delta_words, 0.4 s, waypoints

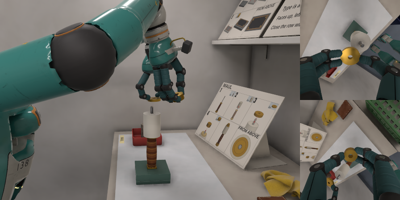R 70 123 689, 33 93 16, -53 32 -78, 21, tips 0 -20 145, 12 18 146, -12 18 146. L 14 176 884, 1 100 0, -76 0 -65, 35, tips 0 28 130, 12 -24 131, -12 -24 131. Base. Camera 1247, 0 20 98, 100 0 0

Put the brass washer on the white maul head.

R right 0 close 15t500521491i500483494m500483493 L left 1 near 3 tipaway 0 close 14t500494498i500505498m500506498 B500500500
